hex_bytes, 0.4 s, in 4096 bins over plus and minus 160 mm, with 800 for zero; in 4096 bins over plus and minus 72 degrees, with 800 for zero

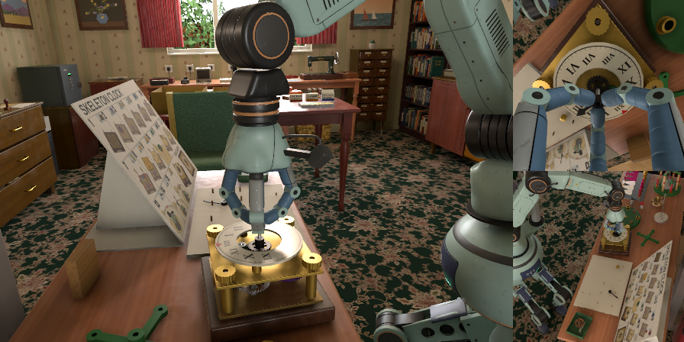R -1 244 460, 0 100 0, -89 0 -46, 10, tips 0 -13 132, 11 6 132, -12 6 132. Base. Camera 360, -1 33 94, 100 2 0

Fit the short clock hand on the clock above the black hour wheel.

7FD80186D800800800FFF800800800800800800800800800800800800
